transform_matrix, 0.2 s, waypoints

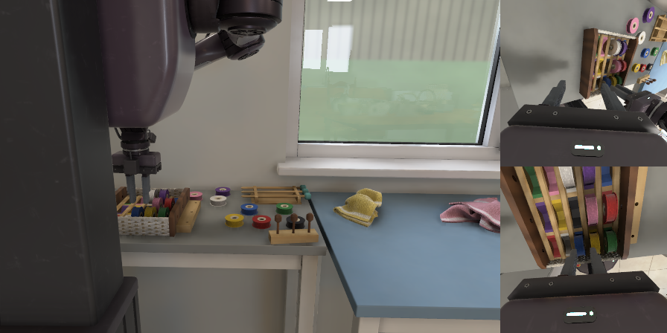R 379 57 87, 0 0 -100, -7 -100 0, 24. L 453 245 149, -1 -50 -87, -1 -87 50, 68. Camera -468 -228 411, 96 0 -27, 0 -100 1
right matrix: 0.998 -0.065 -0.002 0.379 -0.065 -0.998 0.001 0.057 -0.002 -0.001 -1.000 0.087; gripper: 0.024
left matrix: 1.000 -0.014 -0.006 0.453 -0.015 -0.865 -0.501 0.245 0.002 0.501 -0.865 0.149; gripper: 0.068

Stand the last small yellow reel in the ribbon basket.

right matrix: 0.984 -0.178 -0.003 0.382 -0.178 -0.984 0.001 0.036 -0.003 0.000 -1.000 0.100
left matrix: 1.000 -0.014 -0.006 0.453 -0.015 -0.865 -0.501 0.245 0.002 0.501 -0.866 0.149
